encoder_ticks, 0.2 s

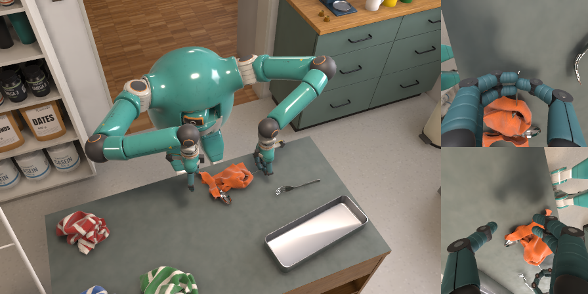R joints 114 61 -61 110 104 -101 -84, 452 -120 970, -1 1 -100, -94 33 2, 59, tips 0 -38 146, 12 38 146, -12 38 146. L joints 138 70 -109 120 -72 69 74, 437 163 891, -1 0 -100, 100 7 -1, 0, tips 0 10 131, 12 -3 129, -12 -3 129. Torso joints 385. Base. Camera 1274 -280 2101, -62 20 -76, 32 95 -1
3340,2746,1351,3304,3230,900,1097,59,0,-38,146,12,38,146,-12,38,146,3618,2848,812,3410,1228,2833,2888,0,0,10,131,12,-3,129,-12,-3,129,385,0,0,2048

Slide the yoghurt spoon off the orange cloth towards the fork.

3340,2745,1351,3304,3230,900,1098,60,0,-39,146,12,39,147,-12,38,146,3619,2856,812,3412,1227,2835,2883,0,0,0,125,12,4,124,-12,4,125,386,0,0,2048
